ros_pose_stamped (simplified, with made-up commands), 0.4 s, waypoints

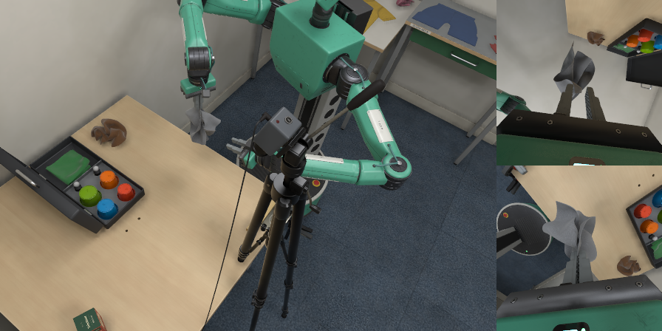R 621 28 416, 0 -1 -100, 99 -10 0, 2. L 580 194 346, 29 -90 -32, 93 34 -13, 22. Base. Camera 1129 855 1418, -41 -42 -81, -81 58 11
right_pose: {position: {x: 0.6214, y: 0.0282, z: 0.4163}, orientation: {x: 0.743, y: 0.670, z: -0.002, w: 0.001}}
right_gripper: {position: 0.0022}
left_pose: {position: {x: 0.5800, y: 0.1942, z: 0.3456}, orientation: {x: 0.433, y: 0.686, z: -0.376, w: 0.448}}
left_gripper: {position: 0.0219}
base: {forward: 0.0000, left: 0.0000, turn_left: 0.000}

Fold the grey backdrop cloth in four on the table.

right_pose: {position: {x: 0.6214, y: 0.0280, z: 0.4162}, orientation: {x: 0.743, y: 0.670, z: -0.003, w: 0.001}}
right_gripper: {position: 0.0000}
left_pose: {position: {x: 0.5854, y: 0.1876, z: 0.3576}, orientation: {x: 0.362, y: 0.770, z: -0.380, w: 0.363}}
base: {forward: -0.0001, left: 0.0002, turn_left: 0.000}
